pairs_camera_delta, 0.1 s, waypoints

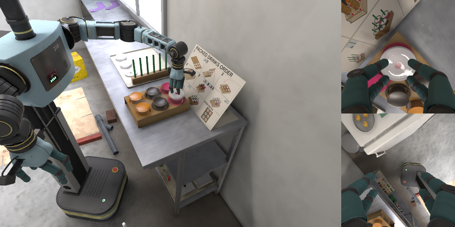R -335 162 557, -1 71 71, -100 -4 3, 84, tips 18 -50 132, 19 50 131, -19 50 131, -19 -50 131. L 34 -134 1094, -1 71 70, -31 67 -68, 34, tips 19 25 132, 19 -25 131, -19 -25 132, -19 26 132. Base. Camera 1698, 1 -71 -70

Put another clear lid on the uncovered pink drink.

R: position x=+1 y=+0 z=+0 rotation rx=+0.2 ry=+0.1 rz=+0.1 grip=-1 index index_x=+0 index_y=+0 index_z=+0 middle middle_x=+0 middle_y=+0 middle_z=+0 ring ring_x=+0 ring_y=+0 ring_z=+0 | L: position x=+1 y=+0 z=+0 rotation rx=-0.2 ry=-0.3 rz=-0.1 grip=+1 thumb thumb_x=+0 thumb_y=-1 thumb_z=+0 index index_x=+0 index_y=+0 index_z=-1 middle middle_x=+0 middle_y=+0 middle_z=-1 ring ring_x=+0 ring_y=+0 ring_z=-1 | base forward=+0 left=+0 turn_left=+0.0
